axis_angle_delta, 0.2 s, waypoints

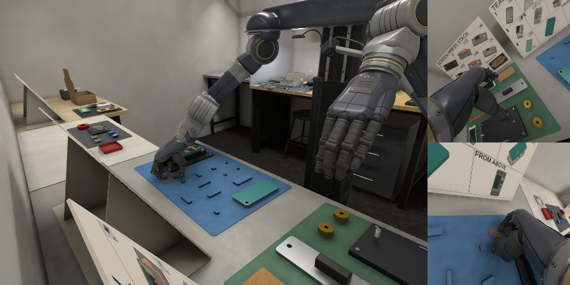R 531 -179 -4, 0 0 -100, 78 -63 -1, 7, tips 18 31 106, 18 62 107, 6 44 66, -10 42 60, -21 40 54. L 430 268 192, 0 0 -100, -100 0 0, 96, tips 15 12 123, 21 -106 124, 4 -106 125, -13 -107 122, -28 -104 102. Base. Camera 836 436 386, -57 -73 -38, -77 63 -5

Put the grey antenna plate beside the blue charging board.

right position: 0.0 0.0 1.3; rotation: -0.36 -0.92 0.14 0.1; gripper: 0.5; thumb: 0.0 0.1 -0.1; index: 0.0 -0.3 0.0; middle: 0.0 -0.1 0.0; ring: 0.0 0.0 0.0; little: 0.1 0.0 0.1
left position: 0.0 0.0 0.0
base: 0.0 0.0 0.0
